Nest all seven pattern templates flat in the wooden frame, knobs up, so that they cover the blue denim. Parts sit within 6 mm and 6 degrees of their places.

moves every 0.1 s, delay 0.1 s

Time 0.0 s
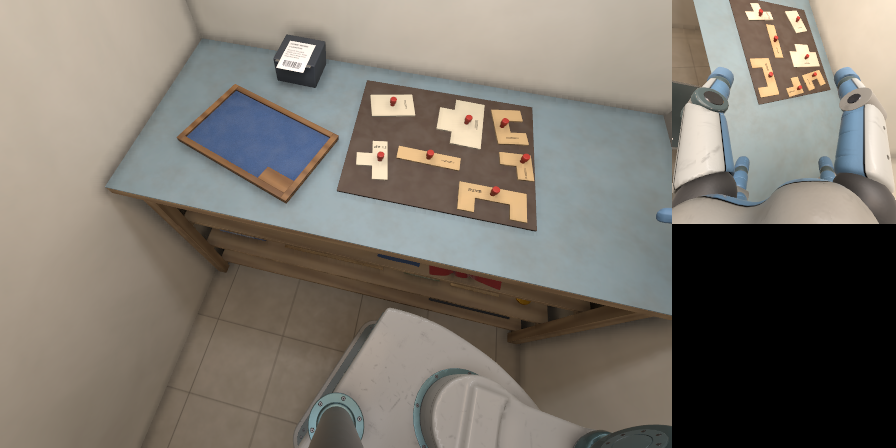C564 R632597308466573559591511540161t500407658i593500658m500593658r407500658e611547231

hold
R500497500
R500490500e500491500
R500482500e500482500
R500477500e500477500
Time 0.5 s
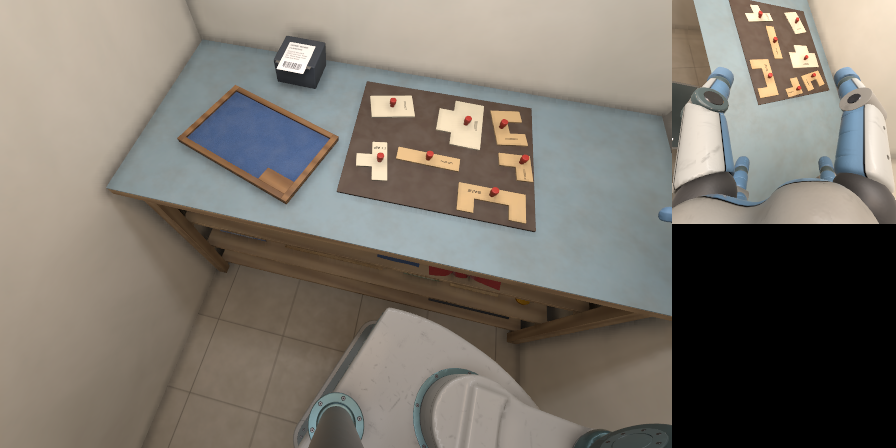C564 R632597308466573559591510540161t500407658i593500658m500593658r407500658e611548231

R500477500e500478501
R500481501e500478500
R500489500e499484499
hold
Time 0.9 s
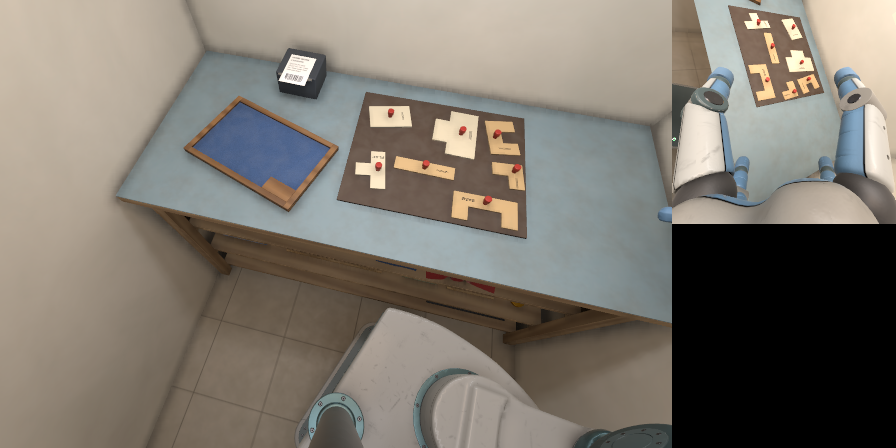C564 R632597308466573559591511540161t500407658i593500658m500593658r407500658e611548231

hold
hold
hold
hold
R498508501499504496500t500512500i488500500m500488500r512500500
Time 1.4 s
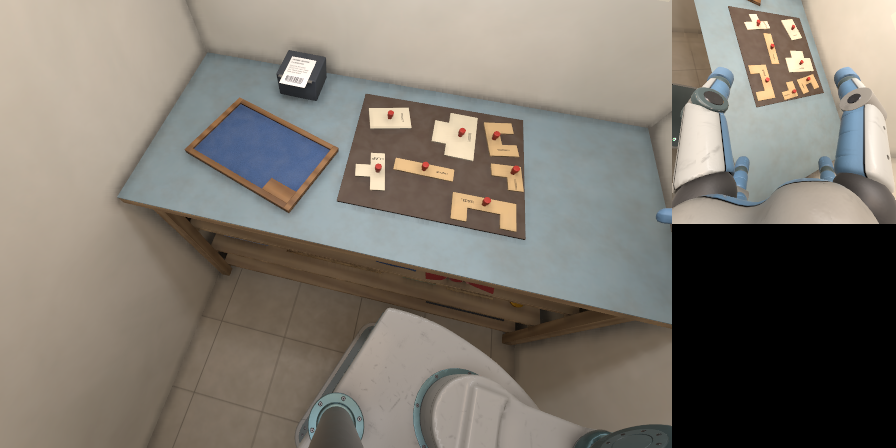C564 R632598308466573559591511540161t500407658i593500658m500593658r407500658e611547231

R496517502497509492500
R493523500496512490500t500511500i489500500m500489500r511500500
R494526499495513489500t500510499i490500499m500490499r510500499
R496528499494514488500t500511500i490500500m500490500r510500500
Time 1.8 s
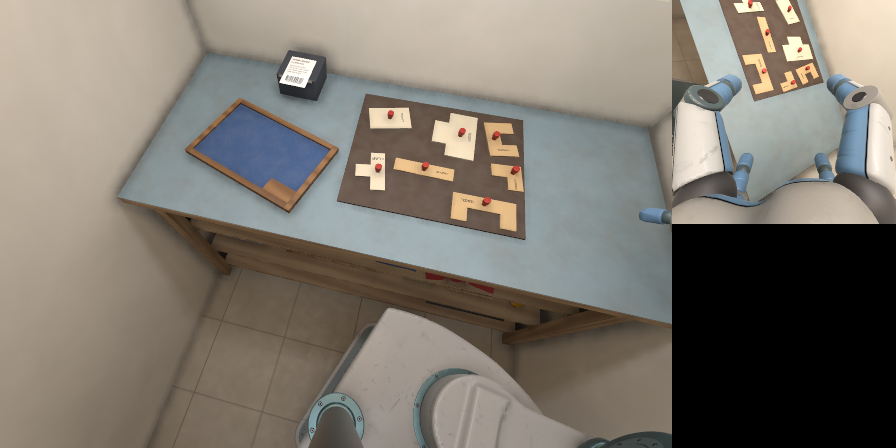C564 R631604309478577560595504530144t500419658i582500658m500582658r418500658e600544226

R495527499494514487500t500511500i489500500m500489500r511500500
R495527499495514487500t500512500i489500500m500489500r511500500
R495528499495514487500t500511500i489500500m500489500r511500500
R495528499494514487500t500511500i489500500m500489500r511500500
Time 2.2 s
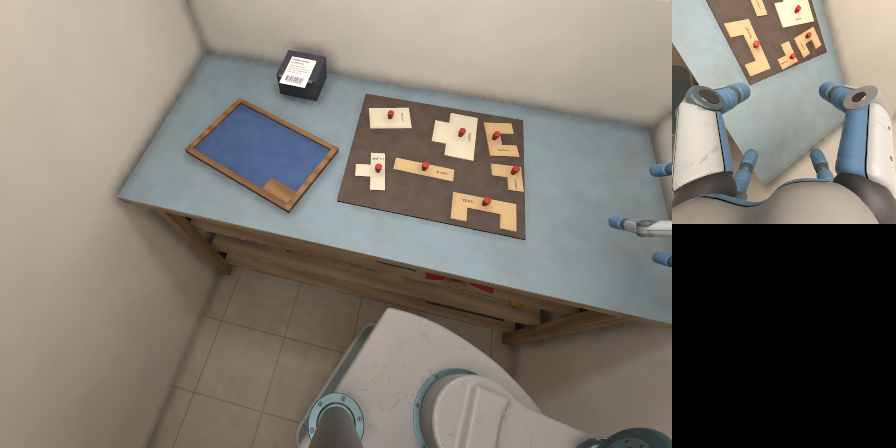C564 R630615309502583556599489512119t500432658i570500658m500570658r430500658e587541220

R495528500494514487500t500512500i489500500m500489500r511500500
R496527500495513487500t500512500i489500500m500489500r511500500
R496526500495513488500t500512500i489500500m500489500r511500500
R496524500495512489500t500512500i488500500m500488500r512500500
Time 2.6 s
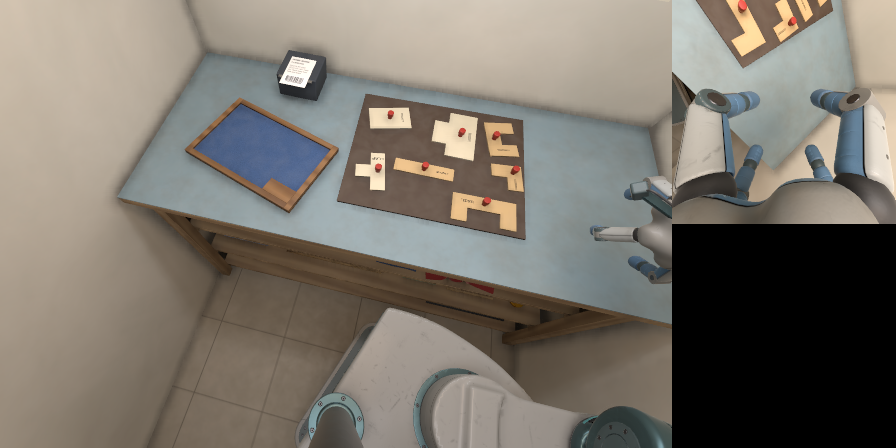C564 R629627309527584546596472494091t500447658i557500658m500557658r443500658e585542218

R496520501496510490500t500513500i488500500m500488500r512500500
R498512501498506493500t500513500i487500500m500487500r513500500
Rt500513500i487500500m500487500r513500500
Rt500513500i487500500m500487500r513500500
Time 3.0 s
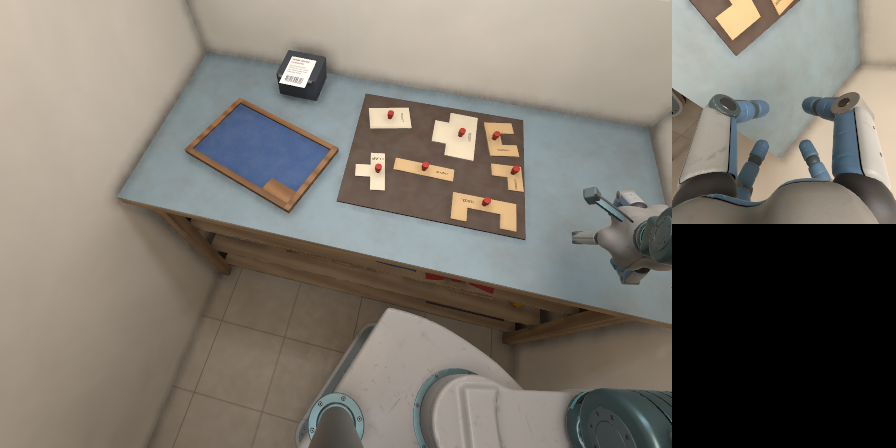C564 R628635309543582537590460483062t500463658i544500658m500544658r456500658e589542227

Rt500506499i487500499m500487499r513500499
Ri494500499m500494499r506500499
Rt500507497i490500496m500490496r510500496
Rt500502500i495500500m500495500r505500500
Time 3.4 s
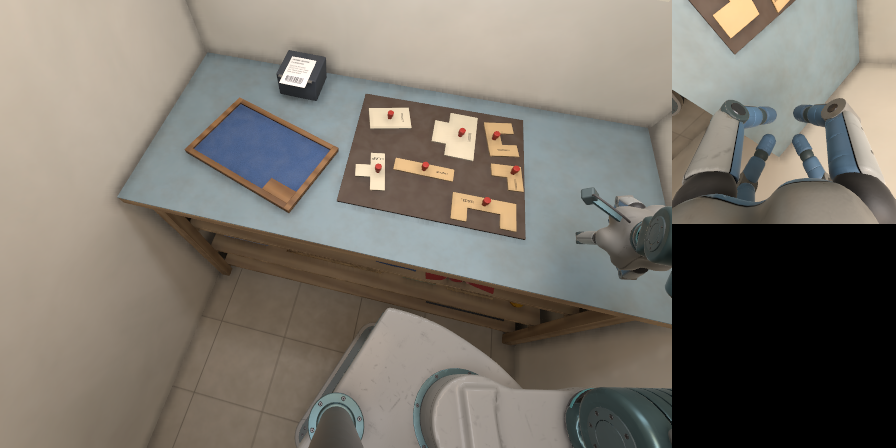C564 R628635309544582537590459483038t500473657i529500657m500529657r471500657e589542227

Rt500504498i492500497m500492497r508500497 B500500502
Rt500509496i483500493m500483493r517500493 B500500506
Rt500501500i498500500m500498500r502500500 B500500512
Rt500504499i494500498m500494498r506500498 B500500518
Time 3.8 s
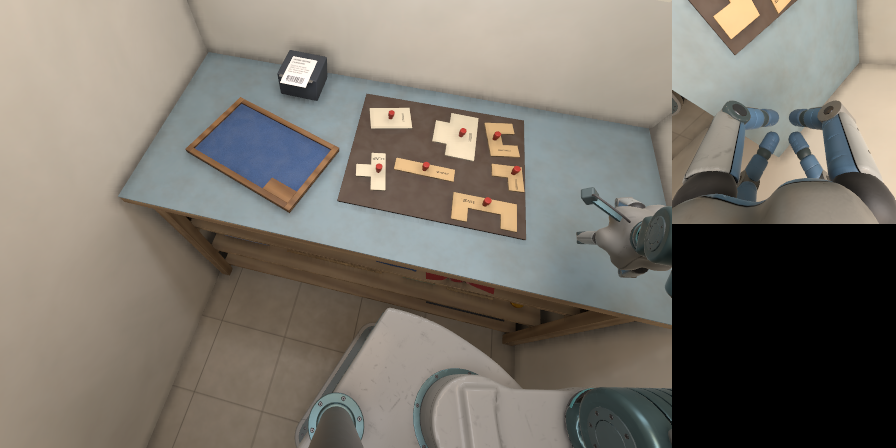C564 R628635309544582537590459483022t500479655i520500654m500520654r480500654e589542228

Rt500496502i505500503m500505503r495500503 B500500523
Rt500495503i507500504m500507504r493500504 B500500528
Ri508500504m500508504r492500504 B500500534
R499500500 B500500539
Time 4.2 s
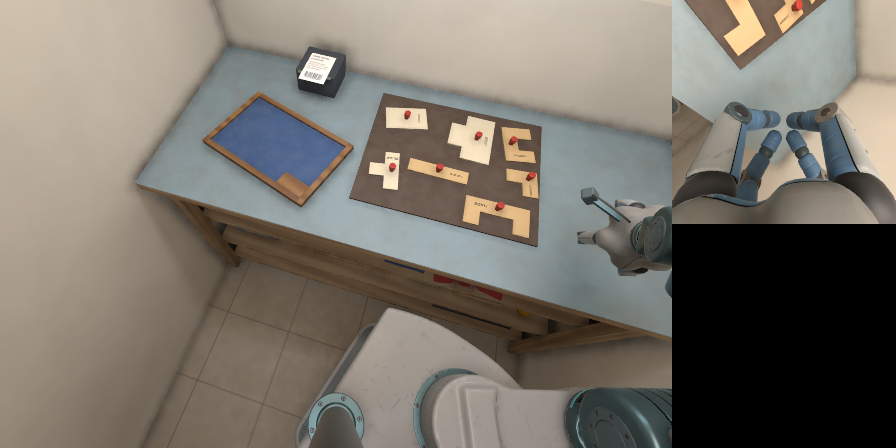C564 R628635309544582537590459483021t500479656i519500655m500519655r481500655e589542228

B500500544
B500500549
B500500554
R500500501 B500500557
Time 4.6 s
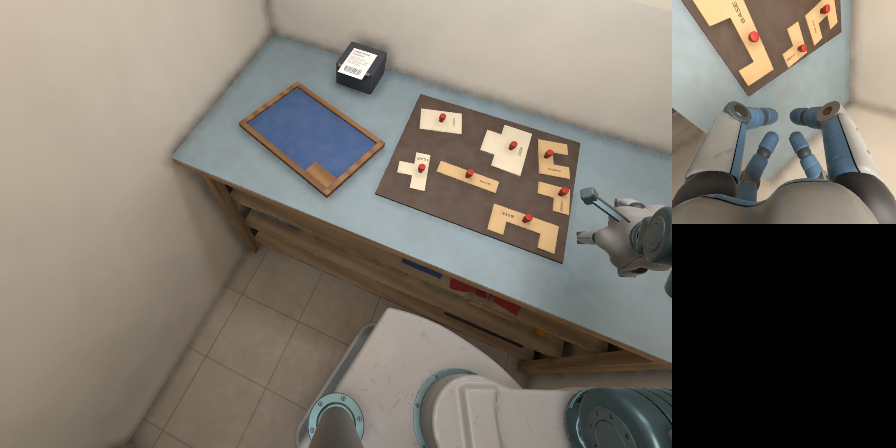C564 R627635309544582537590459483030t500476658i524500657m500524657r476500657e589542229

B500500561
B500500565
B500500569
B500500572
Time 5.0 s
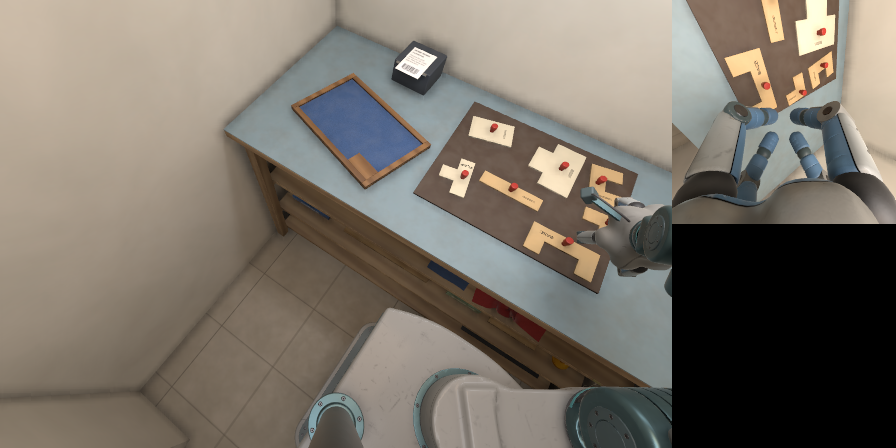C564 R627635309544582537590459483030t500476658i524500657m500524657r476500657e589542228

B500500575
B500500578
B500500580
B500500582
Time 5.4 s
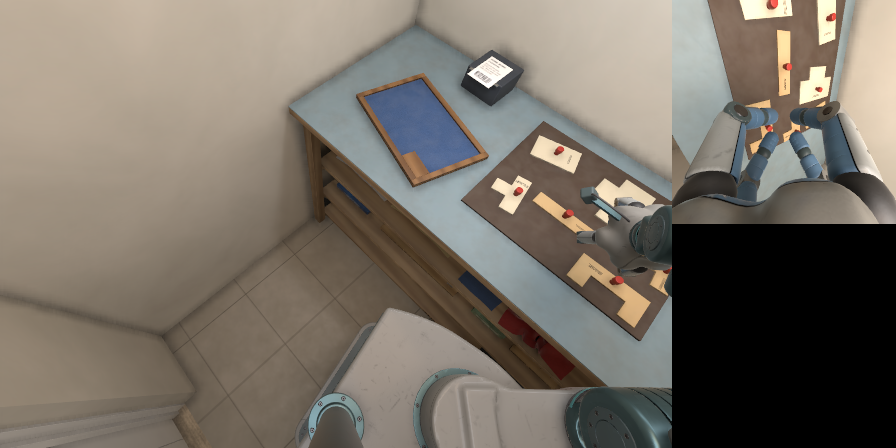C564 R627635309544582537590459483030t500476658i524500657m500524657r476500657e589542229

R499500500 B500500583
B500500585
B500500586
B500500586
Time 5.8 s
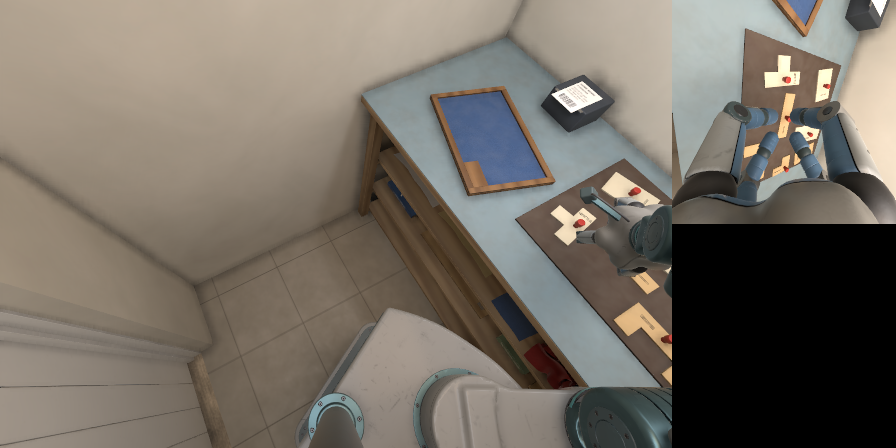C564 R627635309544582537590459483030t500476658i524500657m500524657r476500657e589542228

B500500585
B500500585
B500500584
B500500583
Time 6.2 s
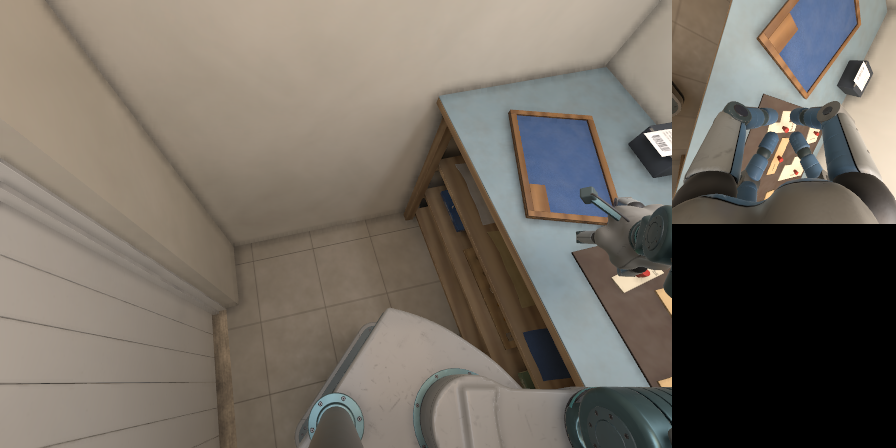C564 R627635309544582537590459483030t500476658i524500657m500524657r476500657e589542228

B500500581
B500500579
B500500577
B500500575
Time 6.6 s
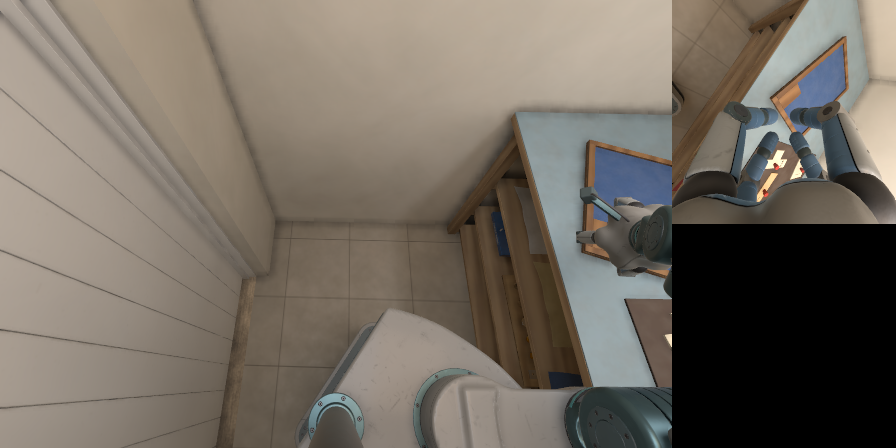C564 R627635309544582537590459483030t500476658i524500657m500524657r476500657e589542228

B500500571
B500500567
B500500564
B500500560
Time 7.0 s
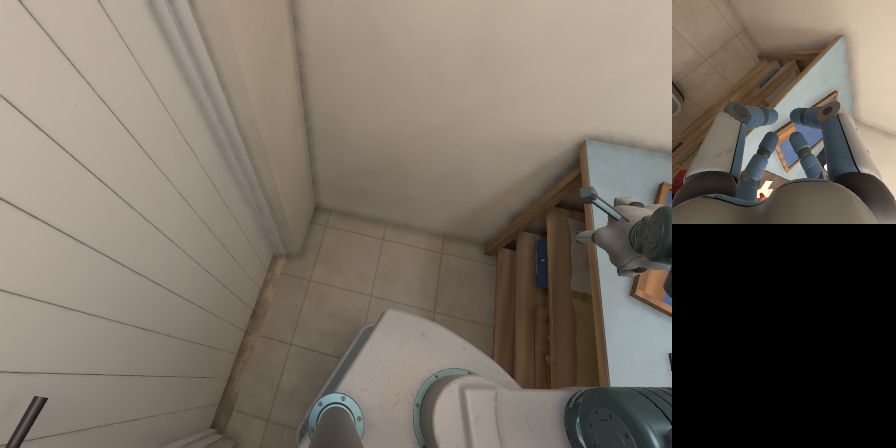C564 R627635309544582537590459483030t500476658i524500657m500524657r476500657e589542228

B500500556
R501501500 B500500551
B500500546
B500500541
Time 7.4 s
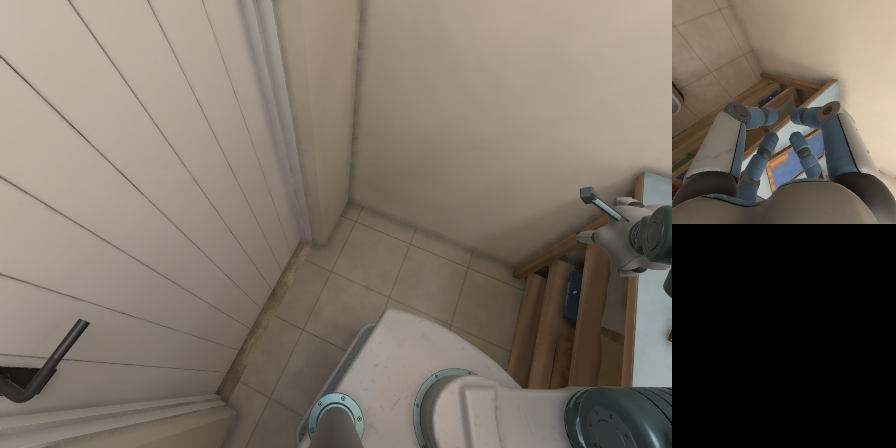C564 R627635309544582537590459483030t500476658i524500657m500524657r476500657e589542228

R500500499 B500500537
B500500532
B500500526
B500500520
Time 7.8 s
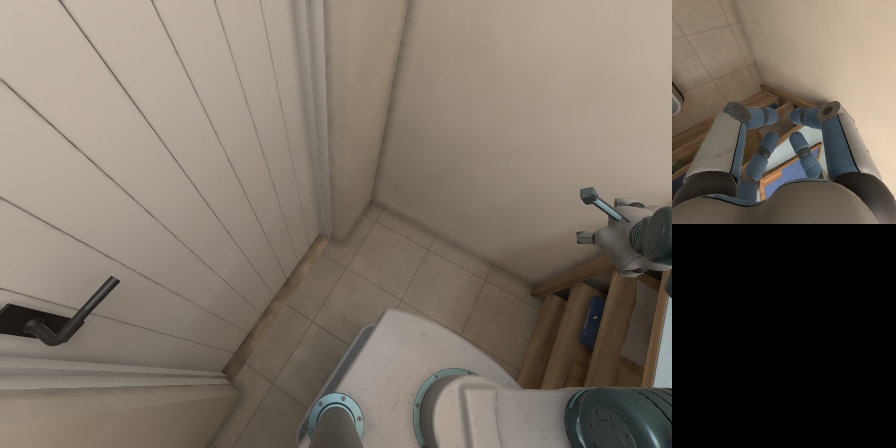C564 R627635309544582537590459483030t500476658i524500657m500524657r476500657e589542228

B500500514
R501500500 B500500509
B501500503
B509500500
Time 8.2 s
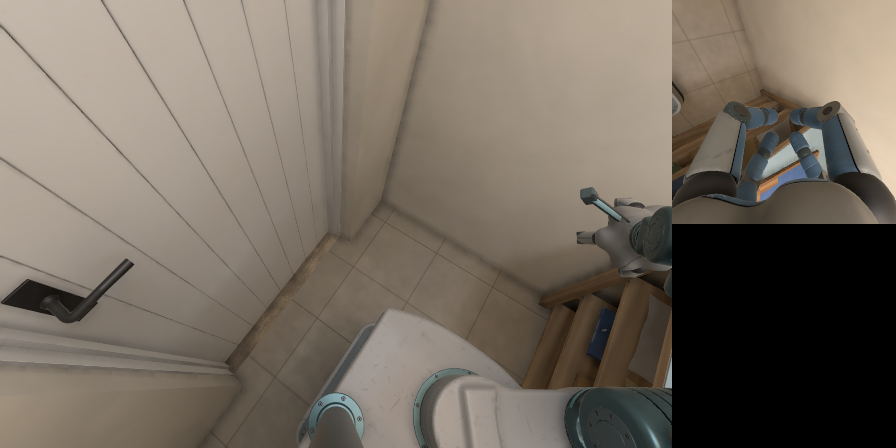C564 R628635309544582537590459483030t500476658i524500657m500524657r476500657e589542228

R500500500 B522500499
B537500500
B548500500
B553500500
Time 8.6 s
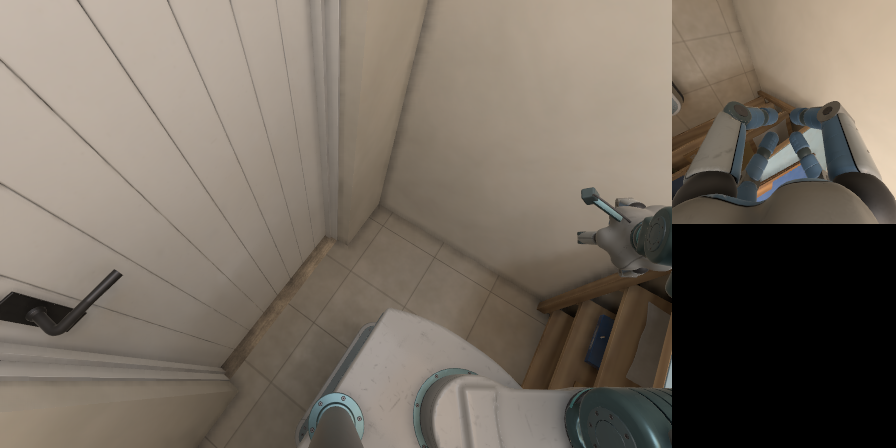C564 R628635309544582537590459483030t500476658i524500657m500524657r476500657e589542228

B553500500
B548500500
B538500500
B524500500
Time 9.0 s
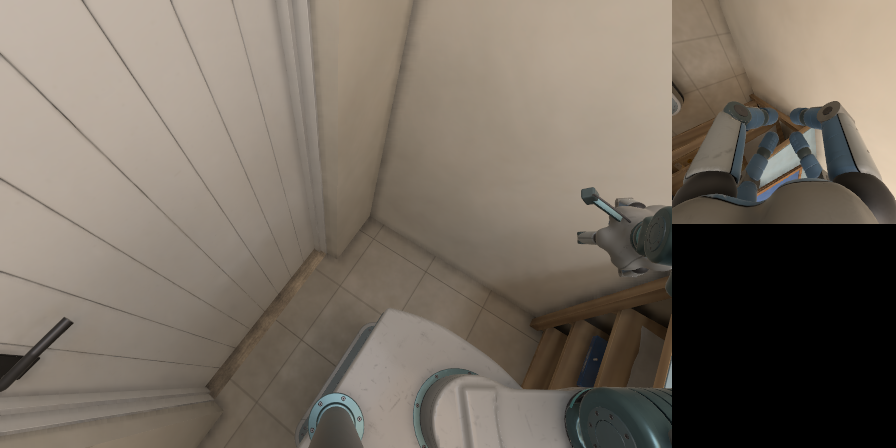C564 R628635308544582537590459483030t500476658i524500657m500524657r476500657e589542227

hold
B502500496
B501500489
B503500481
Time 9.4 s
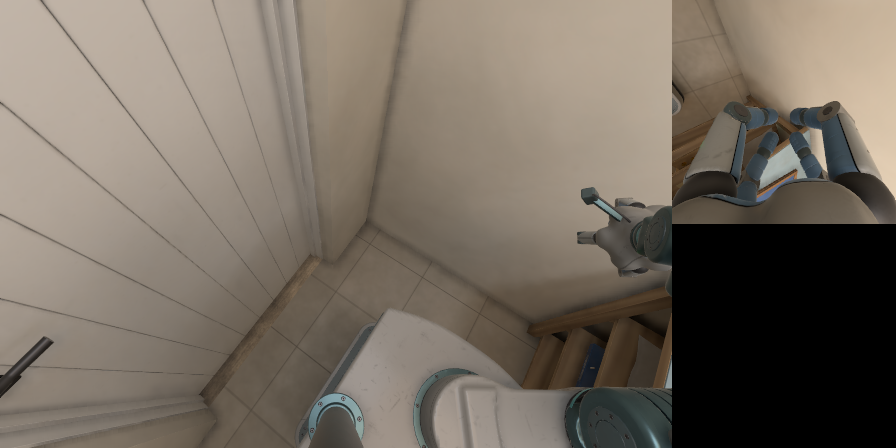C564 R628635309544582537590459483030t500476658i524500657m500524657r476500657e589542228

B504500474
R500500499 B505500467
B506500461
B507500455
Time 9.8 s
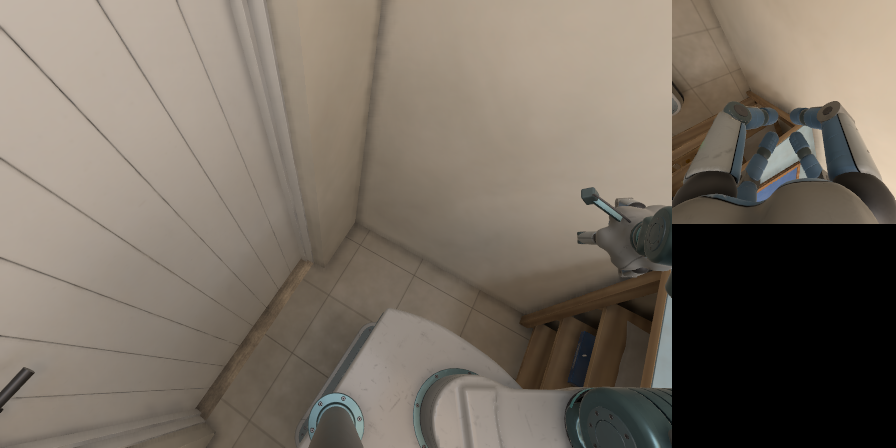C564 R628635309544582537590459483030t500476658i524500657m500524657r476500657e589542227

R501501500 B507500450
B508499444
B510499439
B511499435
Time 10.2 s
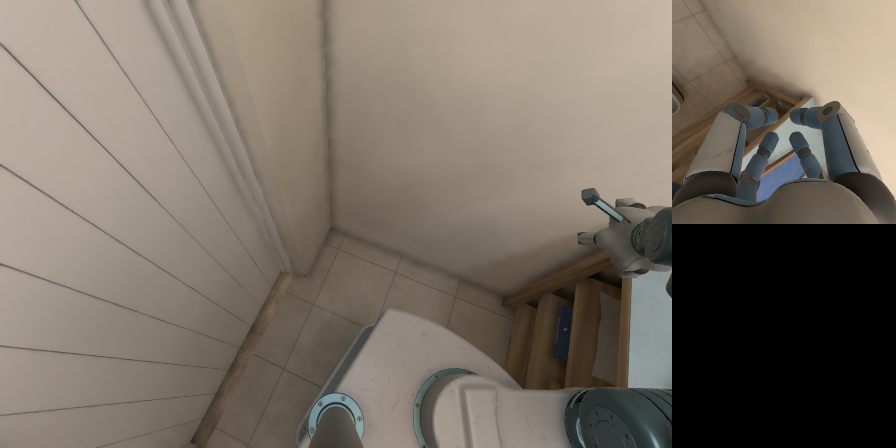C564 R628635308544582537590459483030t500476658i524500657m500524657r476500657e589542227

R500500500 B511499432
B511499428
B512499424
B513499421
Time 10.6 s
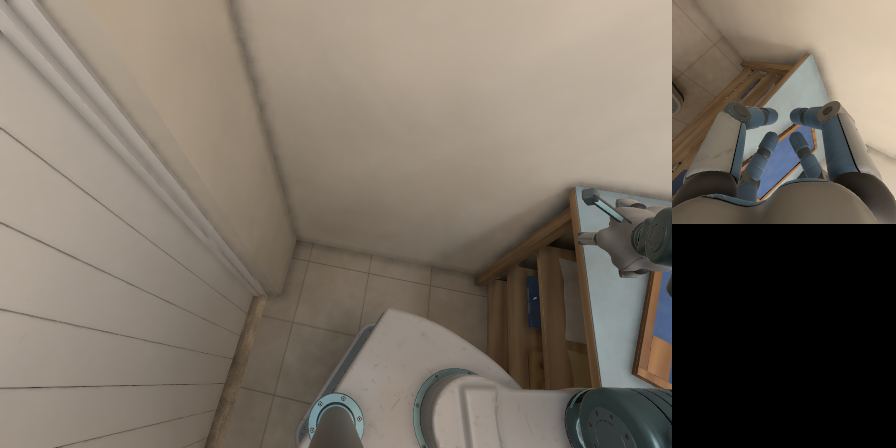C564 R628635308544582537590459483030t500476658i524500657m500524657r476500657e589542227

R501500500 B513499419
B513499418
B513499417
B513499417
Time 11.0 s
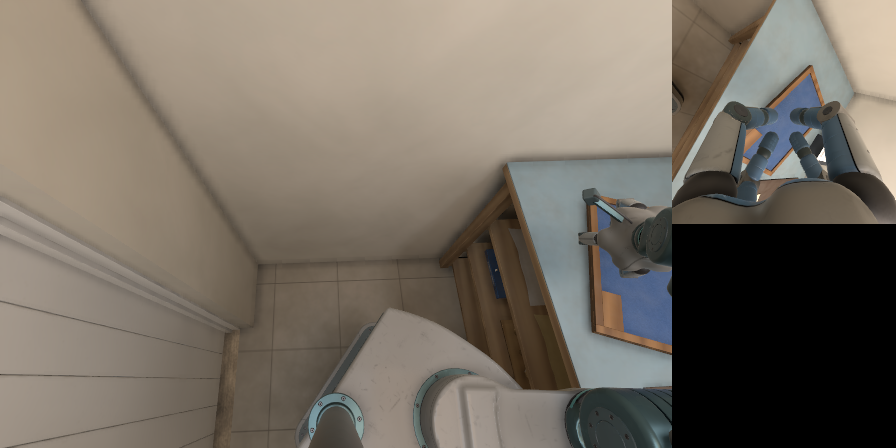C564 R628635308544582537590459483030t500476658i524500657m500524657r476500657e589542227

B513499417
B513499418
B513499419
B513499421
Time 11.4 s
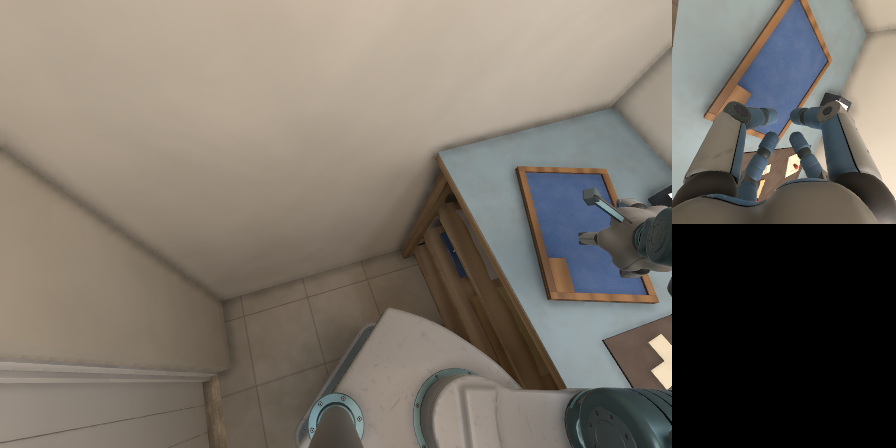C564 R628635308544582537590459483030t500476658i524500657m500524657r476500657e589542226

B512499424
B511499428
B511499431
B511499435
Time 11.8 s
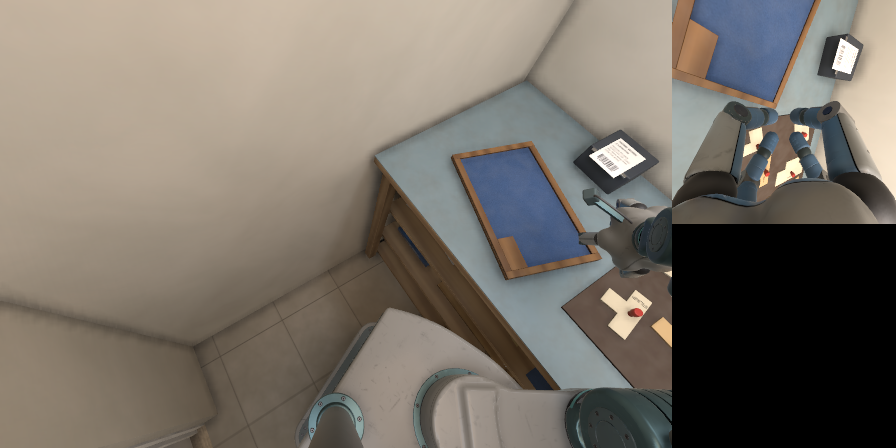C564 R628635308544582537590459483030t500476658i524500657m500524657r476500657e589542227

B510499440
B509499445
R499500500 B508499450
B507499456
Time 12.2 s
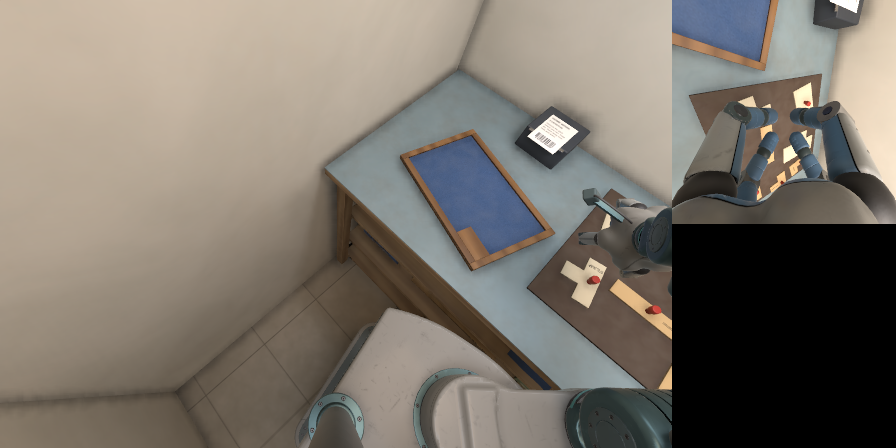C564 R628635308544582537590459483030t500476658i524500657m500524657r476500657e589542227

B506499462
B505499468
B504499474
B503499481
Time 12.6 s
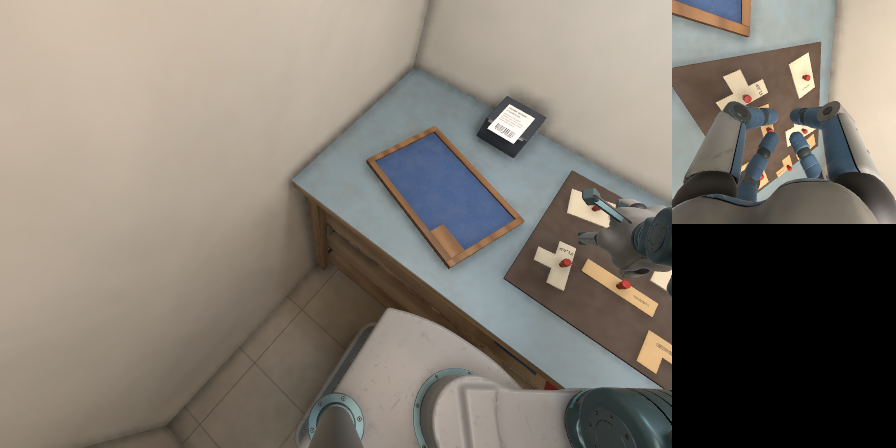C564 R628635308544582537590459483030t500476658i524500657m500524657r476500657e589542227

R499500501 B501499488
hold
hold
hold
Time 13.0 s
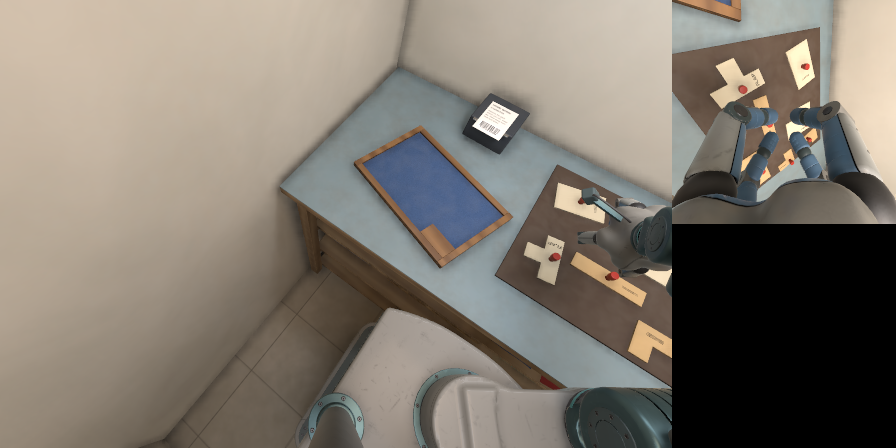C564 R628635309544582537590459483030t500476658i524500657m500524657r476500657e589542227

R510510498498502502500 B500500500
R519519495496505505500
R527527492495507507500
R530531491494507508500e513505528
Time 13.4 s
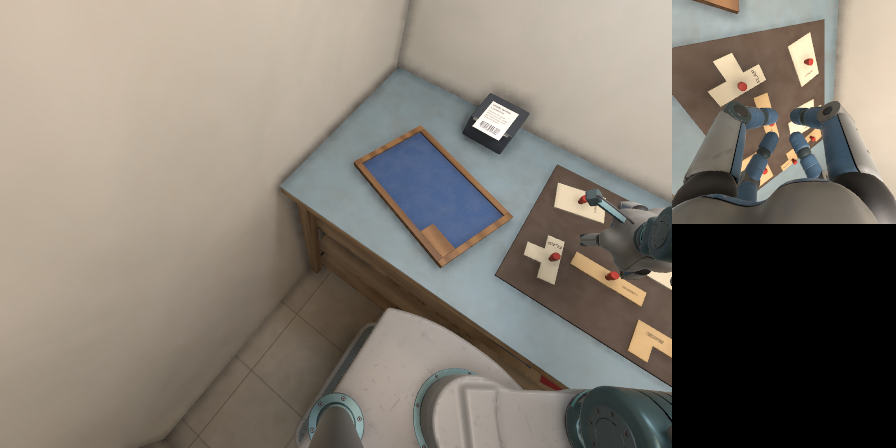C564 R632639308543584533590462481030t500476658i524500657m500524657r476500657e589541231

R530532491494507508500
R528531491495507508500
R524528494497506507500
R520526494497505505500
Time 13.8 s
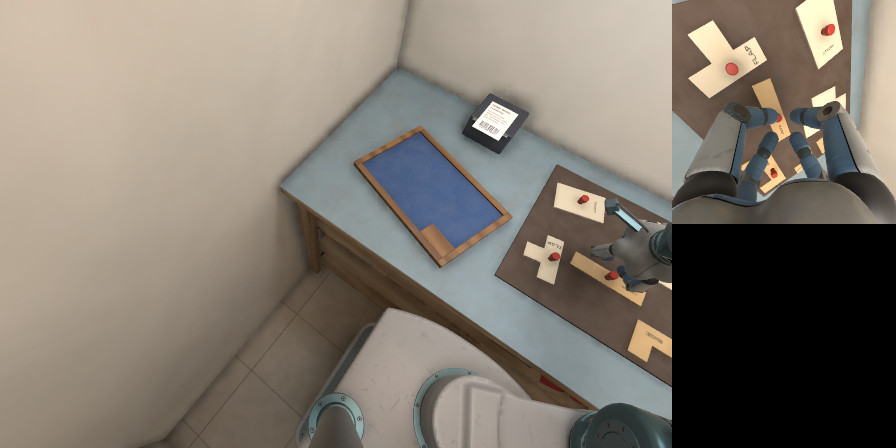C564 R643652304535591522592471474030t500476658i524500657m500524657r476500658e596544244

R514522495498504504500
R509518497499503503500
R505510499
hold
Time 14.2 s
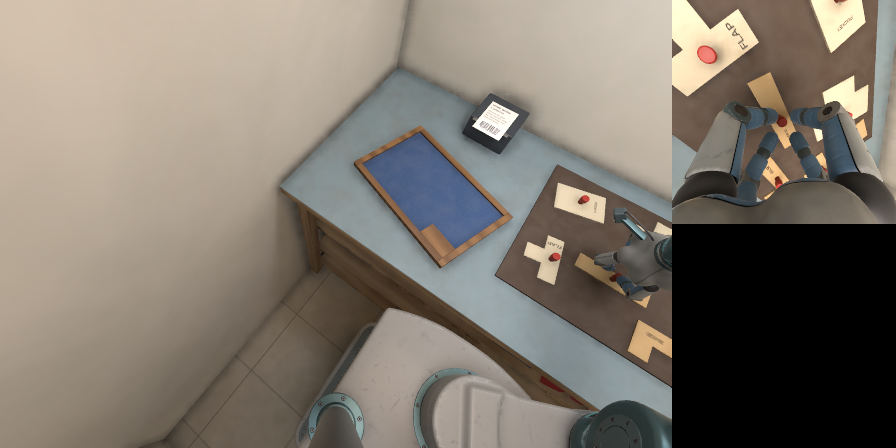C564 R650663302530594516592476469030t500476658i524500657m500524657r476500658e603548251

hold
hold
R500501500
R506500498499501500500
